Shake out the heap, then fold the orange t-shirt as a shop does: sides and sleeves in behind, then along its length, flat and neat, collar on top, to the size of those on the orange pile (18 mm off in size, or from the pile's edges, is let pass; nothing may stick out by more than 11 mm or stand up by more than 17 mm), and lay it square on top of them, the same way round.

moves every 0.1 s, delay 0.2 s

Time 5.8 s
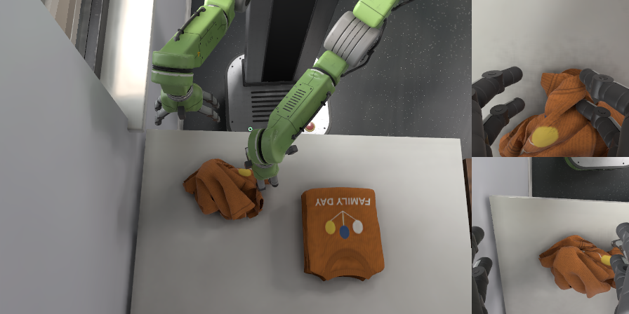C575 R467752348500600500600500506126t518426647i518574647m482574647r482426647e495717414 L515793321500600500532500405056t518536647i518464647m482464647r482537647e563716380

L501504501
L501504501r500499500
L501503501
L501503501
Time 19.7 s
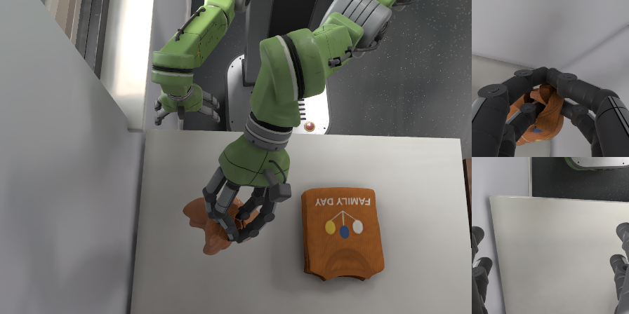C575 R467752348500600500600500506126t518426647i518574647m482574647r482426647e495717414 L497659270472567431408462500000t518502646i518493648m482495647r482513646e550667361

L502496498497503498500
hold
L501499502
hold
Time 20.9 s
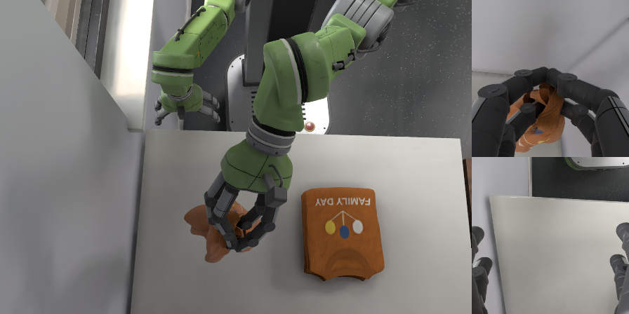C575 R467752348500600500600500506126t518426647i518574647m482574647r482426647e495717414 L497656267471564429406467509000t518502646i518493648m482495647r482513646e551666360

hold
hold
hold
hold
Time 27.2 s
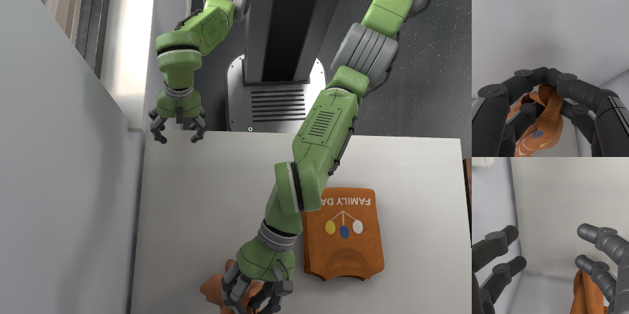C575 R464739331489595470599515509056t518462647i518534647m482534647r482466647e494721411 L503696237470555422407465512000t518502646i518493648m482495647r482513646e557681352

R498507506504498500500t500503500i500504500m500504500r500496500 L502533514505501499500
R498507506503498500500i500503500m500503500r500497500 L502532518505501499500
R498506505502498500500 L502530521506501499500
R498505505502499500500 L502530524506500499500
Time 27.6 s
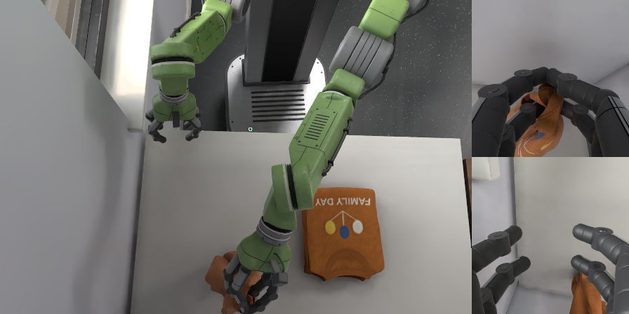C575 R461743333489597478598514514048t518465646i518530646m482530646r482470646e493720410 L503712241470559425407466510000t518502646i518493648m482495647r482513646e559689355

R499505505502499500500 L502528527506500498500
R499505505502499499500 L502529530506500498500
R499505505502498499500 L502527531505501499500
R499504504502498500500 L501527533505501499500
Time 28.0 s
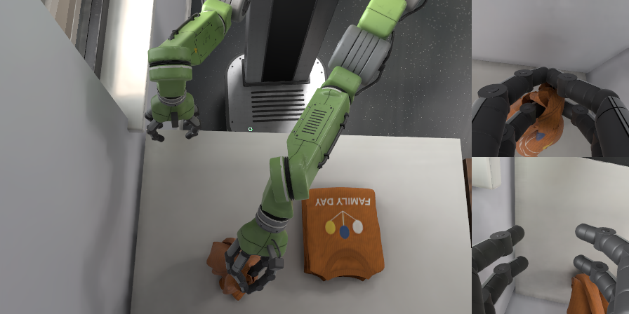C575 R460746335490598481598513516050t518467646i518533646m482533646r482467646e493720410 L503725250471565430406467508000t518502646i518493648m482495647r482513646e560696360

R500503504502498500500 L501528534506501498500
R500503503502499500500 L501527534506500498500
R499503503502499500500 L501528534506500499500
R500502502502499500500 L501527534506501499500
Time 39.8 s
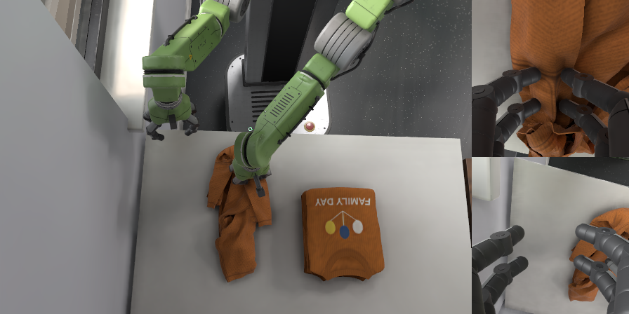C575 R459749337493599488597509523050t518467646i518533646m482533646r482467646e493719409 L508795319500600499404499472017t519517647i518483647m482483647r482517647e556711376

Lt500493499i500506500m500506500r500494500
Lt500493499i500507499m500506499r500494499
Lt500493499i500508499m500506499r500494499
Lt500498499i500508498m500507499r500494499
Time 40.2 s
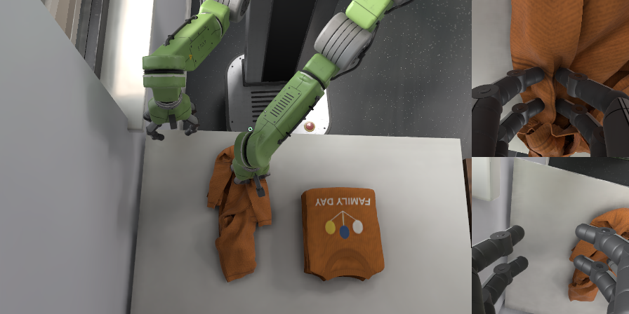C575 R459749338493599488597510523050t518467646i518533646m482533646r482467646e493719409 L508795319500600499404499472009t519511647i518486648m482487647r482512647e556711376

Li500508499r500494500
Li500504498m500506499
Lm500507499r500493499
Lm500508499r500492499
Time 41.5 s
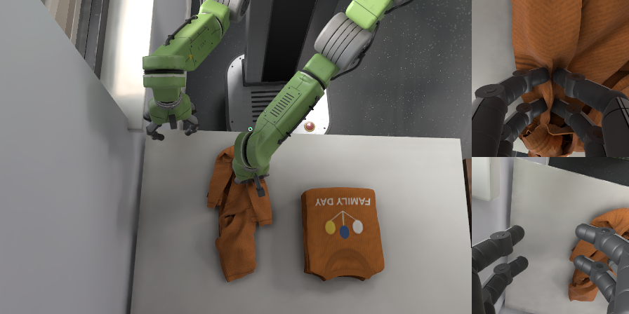C575 R459749338493599488597510523050t518467646i518533646m482533646r482467646e493719409 L508795319500600499404499472001t518509646i518492647m482491648r482507647e556711376

L509481504500488500500
L510477504501485500500
L511482504501483499500
L512490505501483499500
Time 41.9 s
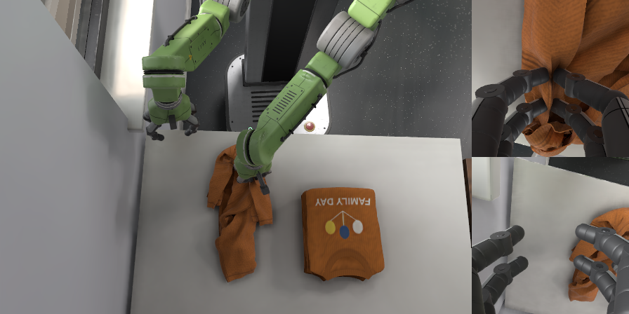C575 R459749337493599489597509523050t518467646i518533646m482533646r482467646e493719409 L509791320500600499407499463001t518509646i518492647m482491647r482507647e559712378

L512495506500484500500
L512496505500484500500
L512497506500483500500
L512498506500483500500
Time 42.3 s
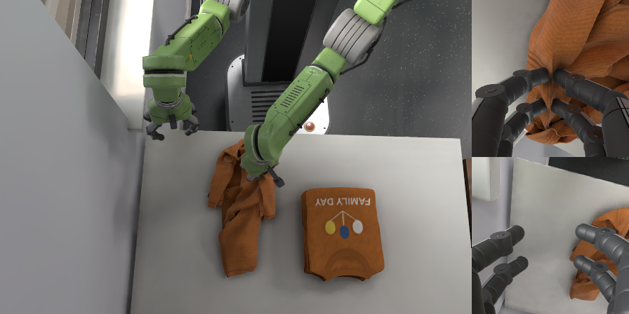C575 R459749337493599488597509523050t518467646i518533646m482533646r482467646e493719409 L514786321500600500418500442001t518509646i518492647m482491647r482507647e563715381

L513498506500484500500
L513497505500484500500
L512498506500483499500
L512499507500483499500
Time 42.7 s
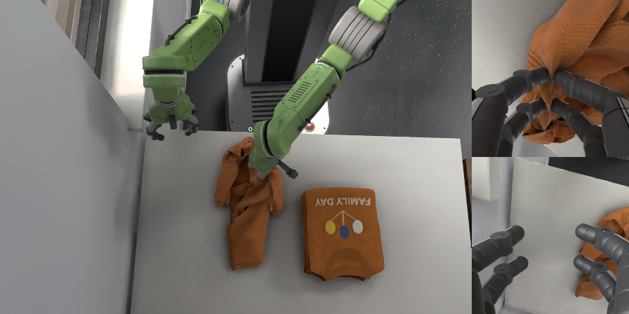C575 R459749337493599488597509523050t518467646i518533646m482533646r482467646e493719409 L519785324500600500434500425001t518509646i518492647m482491648r482507647e567717384

L512498507500484500500
L514498507500484500500
L514498507500483500500
L513499507500483500500
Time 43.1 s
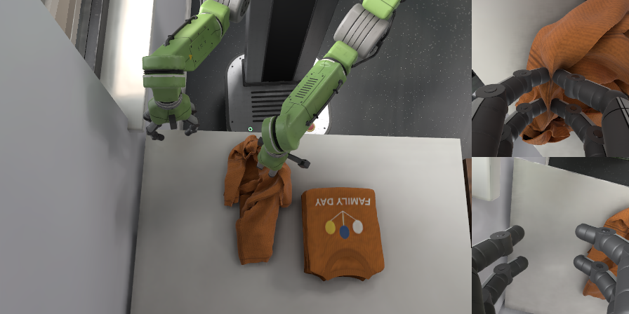C575 R459749337493599488597509523050t518467646i518533646m482533646r482467646e493719409 L523785326500600500454500411001t517509646i518492647m482491648r482507647e570719388

L513499507500484500500
L514499507500484500500
L514499507500483500500
L513500508500484500500r500465477
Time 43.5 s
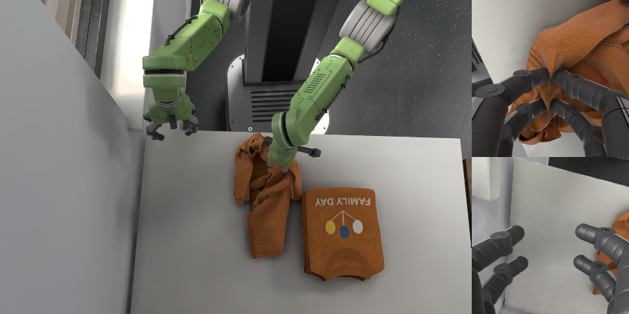C575 R459749337493599488597509523050t518467646i518533646m482533646r482467646e493719409 L529784329500600500476500403001t517509646i518492647m482491648r482506647e574722391

L511500507500487500500
L509499505500490500500
L505499503
L502499502500498499500
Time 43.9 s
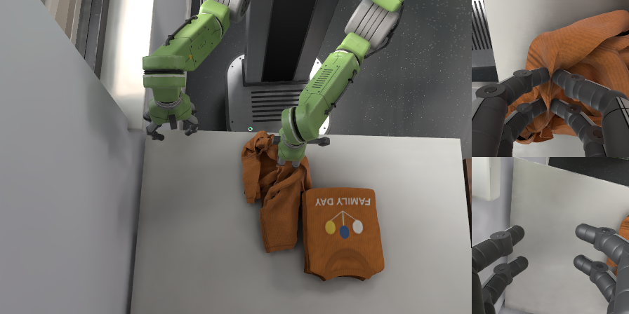C575 R459749337493599488597509523050t518467646i518533646m482533646r482467646e493719409 L534784331500600500498500400000t517509646i518492647m482491647r482506647e577723395

hold
hold
hold
hold
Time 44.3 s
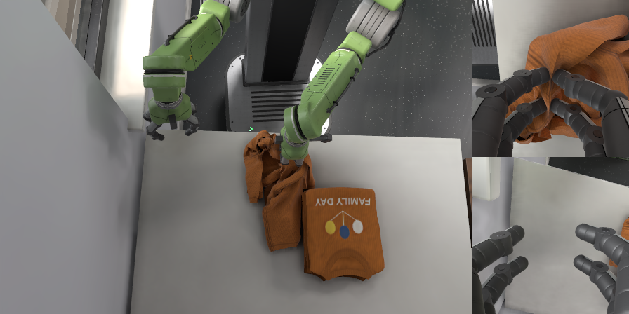C575 R459749337493599488597510523050t518467646i518533646m482533646r482467646e493719409 L535784332501600500503500400000t517509646i518492647m482491647r482506647e578724396

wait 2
R506502500500501499500t500505500i500495500m500495500r500505500 L501499500500500502500
R512506499501501498500t500506499i500491499m500491499r500509499 L502499500499500503500
R519510497502502497500t500501500i500498500m500498500r500502500 L503498500498500504500
R524512496502502496500t500503499i500496499m500496499r500504499 L503497500498500505500
R527514496502503495500t500500501i500501501m500501501r500499501 L503497499498500506500
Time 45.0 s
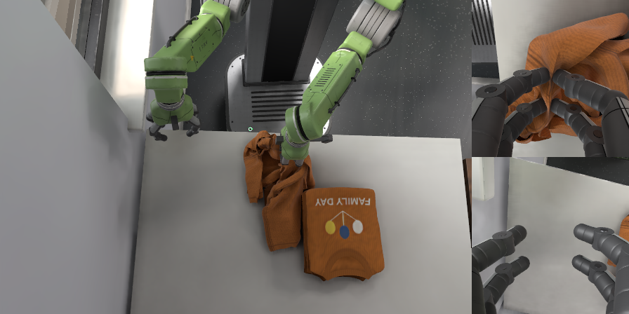C575 R461750337494599489597508522043t518471646i518530646m482530646r482471646e493719409 L535784332499600500502500400000t517509646i518492647m482491647r482506647e579724396

R528514496502503494500 L503497499498500506500
R527514496502503494500 L503497500497500506500
R527514496502503495500 L503497500497500506500
R526514496502503495500 L503498500498499505500
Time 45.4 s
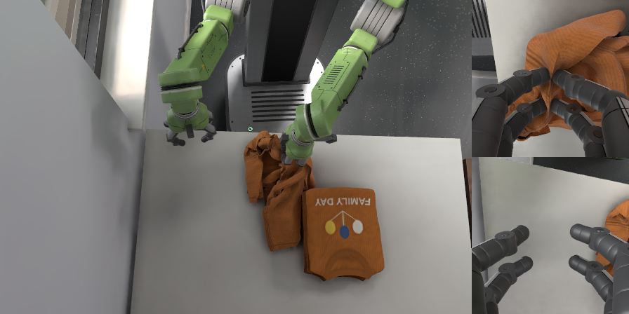C575 R472756335500600493598501518040t518472647i518528647m482528647r482472647e493721409 L535783331491600497502497400000t517509646i518492647m482491647r482506647e581725399

R527514496502502495500 L502497499498499505500
R527514496502502494500 L502498499498500506500
R526514496502503494500 L503497499497500506500
R526515496502503495500 L503497500497500506500
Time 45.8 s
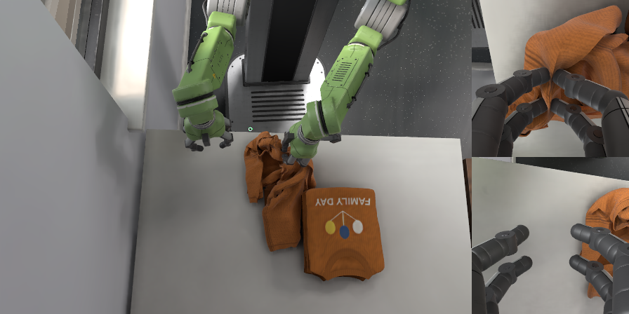C575 R483762333507600496599494514040t518472647i518528647m482528647r482472647e493724408 L536782331483598493503494400000t517509646i518493647m482491647r482506647e584726402

R526514496502503495500 L503497500497500506500
R526514496502503495500 L503498500498500506500
R526514496502503495500 L502497499498500506500
R521512497501502495500 L502498500498500505500
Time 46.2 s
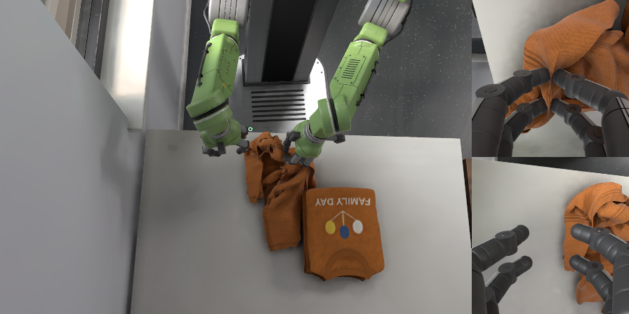C575 R494769332514599499599486510040t518472647i518528647m482528647r482472647e494727406 L537781330475596489504490401000t517509646i518493646m482491647r482506647e587727405

R515508498500501496500 L502498500498500503500
R508503499500501498500
hold
hold
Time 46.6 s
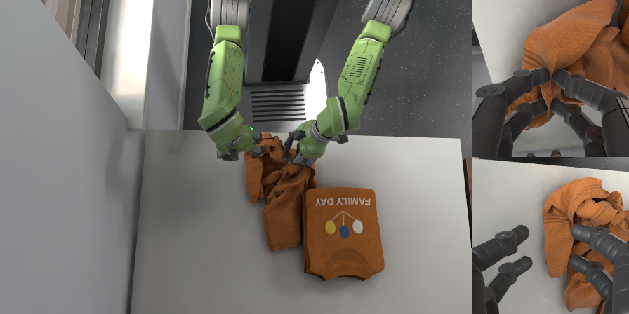C575 R503774330520598501598480506040t518472647i518528647m482528647r482472647e494728405 L537780329469594487504488401000t517509646i518493646m482491647r482506647e588728408

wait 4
R500500501
hold
hold
R500499501
R501499500t500504500i500496500m500496500r500504500
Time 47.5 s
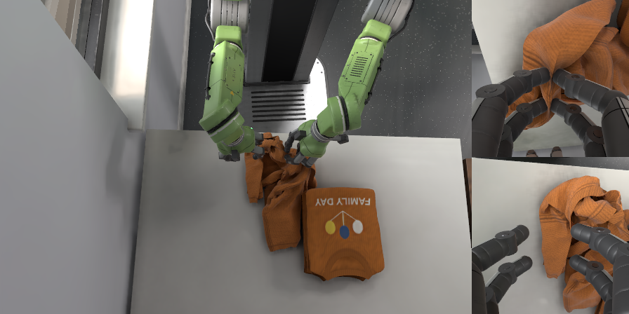C575 R503774330521598501598479506040t518472647i518528647m482528647r482472647e494729405 L537780329469594487504487401000t517509646i518493646m482491647r482506647e588728408

R504501497500500501500t500506500i500494500m500494500r500506500
R507504494
R511507490500501502500t500506498i500491497m500491497r500509497
R514509488500502503500t500501499i500498499m500498499r500502499
R515511488500502504500
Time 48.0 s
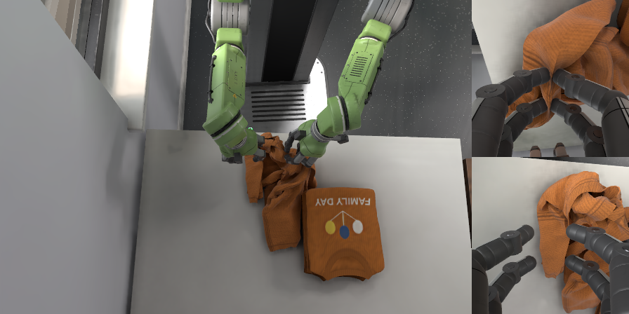C575 R505775328520598501598480505030t518477647i518523647m482523647r482477647e494729403 L537780329469594487504487401000t517509646i518493646m482491647r482506647e588728408

R513512490500502504500t500499501
R511513493500502503500i500502501m500502501r500498501
R509513495499502503500m500501501
R507514498499501503500
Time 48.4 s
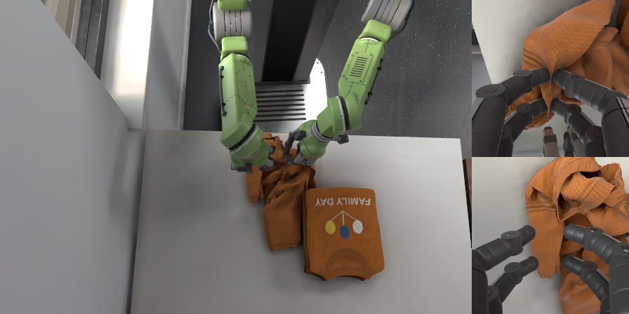C575 R511780323514599501599486503027t518478646i518521646m482521646r482479646e495729399 L537780329469594487504487401000t517509646i518493646m482491647r482506647e588728408

R506515500499501503500
R504516502
R503517503500501501500
R502515503500500501500
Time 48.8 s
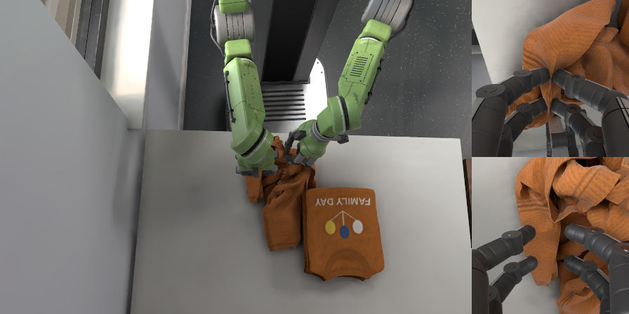C575 R514788322510600501600490501028t518478647i518522647m482522647r482478647e496730398 L537780329469594487504487401000t517509646i518493646m482491647r482506647e588728408

R501511504
R501506503
hold
hold
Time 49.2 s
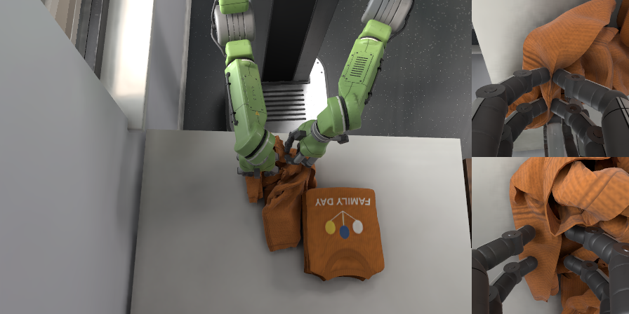C575 R514793323509600501600491501028t518478647i518522647m482522647r482478647e496731399 L537780329469594487504487401000t517509646i518493646m482491647r482506647e588728408

hold
hold
R500501502
R500502504
R500503505
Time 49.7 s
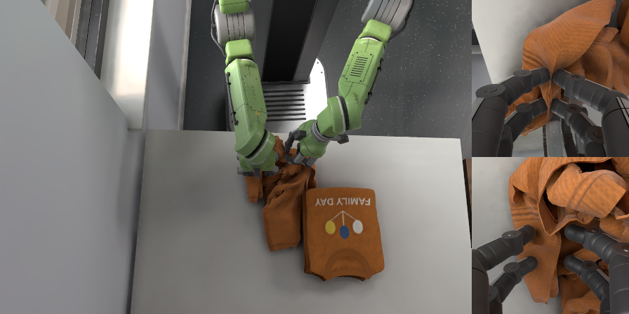C575 R514793323509600501600491501028t518478647i518522647m482522647r482478647e496731399 L537780329469594487504487401000t517509646i518493646m482491647r482506647e588728408

R500503505
R500503505
R500503504
R500503504
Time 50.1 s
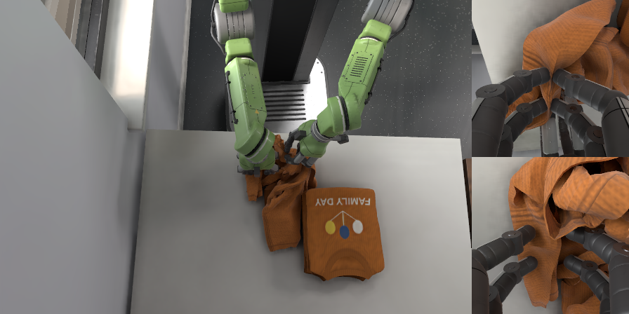C575 R514794324509600501600491501028t518478647i518522647m482522647r482478647e496731400 L537780329469594487504487401000t517509646i518493646m482491647r482506647e588728408

R500503504
hold
hold
hold
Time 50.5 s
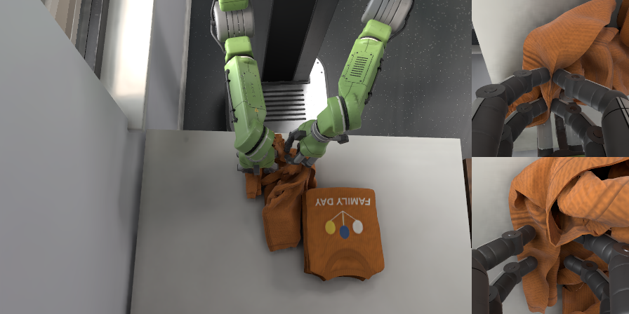C575 R514795326509600501600491501028t518478647i518522647m482522647r482478647e496731402 L537780329469594487504487401000t517509646i518493646m482491647r482506647e588728408

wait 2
Rt500502500i500499500m500498500r500502500
Rt500505500i500495500m500495500r500505500
Rm500495500
Rt500505500i500495500m500495500r500505500
Rt500505500i500495500m500495500r500505500
Rt500505500i500495500m500495500r500505500
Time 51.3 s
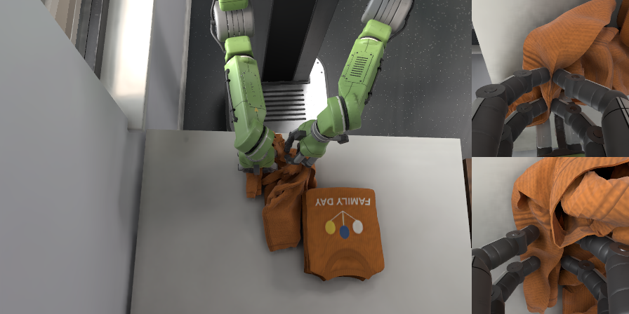C575 R514796326509600501600491501019t518483647i518518647m482518647r482482647e496731402 L537780329469594487504487401000t517509646i518493646m482491647r482506647e588728408

Rt500505500i500495500m500495500r500505500
Rt500505500i500495500m500494500r500505500
Rt500505500i500495500m500494500r500505500
Rt500505500i500495500m500494500r500505500
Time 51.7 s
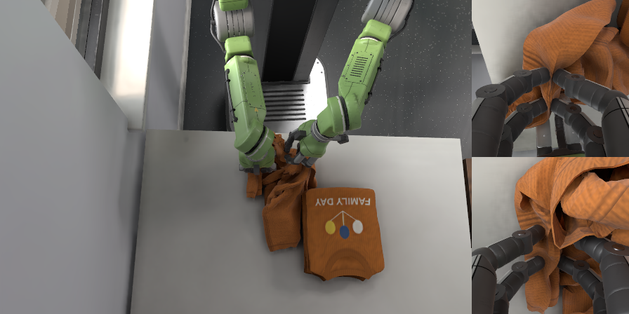C575 R514796326509600501600491501009t518488647i518513647m482513647r482486647e496731402 L537780329469594487504487401000t517509646i518493646m482491647r482506647e588728408

Rt500506500i500494500m500494500r500506500
Rt500506499i500493499m500493499r500506499
Rt500507499i500492499m500493499r500507499
Rt500503498i500496498m500492498r500508498
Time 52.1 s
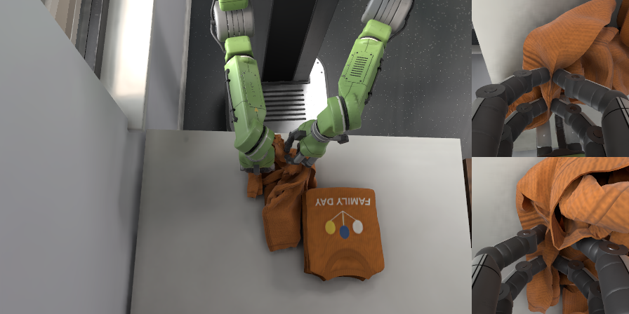C575 R514796326509600501600491501003t518492648i518511648m482509648r482489648e496731402 L537780329469594487504487401000t517509646i518493646m482491647r482506647e588728408

Rt500511495i500485494m500486494r500514494
Rt500521489i500472485m500473485r500527485
Rt500528484i500462476m500463475r500538476
Rr500538476
Rt500528484
hold
Rr500537476
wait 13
R497495501500503500500 L499497500
R494490501499506501500 L497493498500500499500
R489484499499510501500 L496489496499500498500
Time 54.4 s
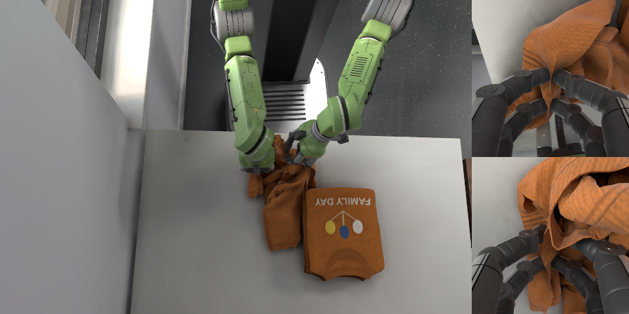C575 R514795326509600501600491500001t518493648i518510648m482507648r482490648e496731402 L537780329469594487504487401000t517509646i518493646m482491647r482506647e588728408

R486480499499513501500 L495486495499500497500
R484478498499515500500 L494485494499499497500
R484478498499515501500 L494485494500499497500
R484478497499515501500 L494485494500500497500
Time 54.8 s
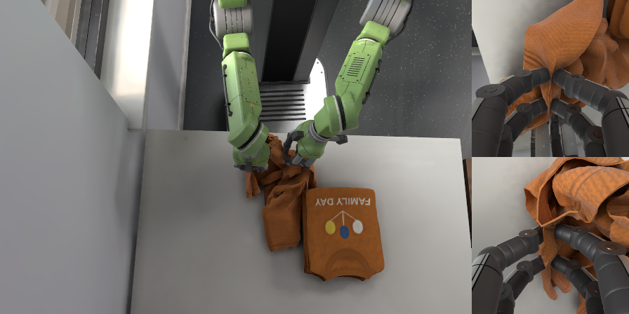C575 R509789325508600498599492485001t518493648i518510648m482507648r482490648e495731403 L536776327471595486504486401000t517509646i518493646m482491647r482506647e587727406

R485477497499515501500 L494484494499500497500
R485478498499515501500 L495484494499499497500
R485478497499514501500 L495484494499499497500
R485478497499514501500 L495484494499500497500
